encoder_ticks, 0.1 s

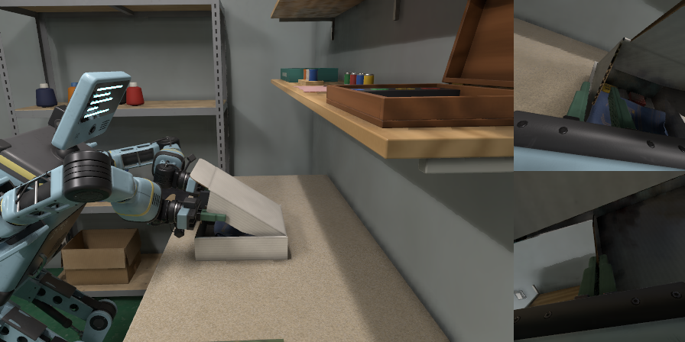R joints 156 22 -130 119 -164 83 132, 643 -124 136, 99 -6 -10, 7 99 10, 3. L joints 134 33 -97 121 19 -87 101, 627 110 143, 96 2 -26, 5 -99 10, 29. Torso joints 256. Base. Camera 736 -1146 561, 1 96 -27, 100 -1 -1
3821,2303,565,3405,184,2993,3545,3,3568,2425,942,3426,2263,1056,3199,29,256,0,0,2048

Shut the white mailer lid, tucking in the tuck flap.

3823,2304,566,3405,187,2992,3544,5,3588,2434,945,3505,2285,991,3223,31,255,0,0,2048
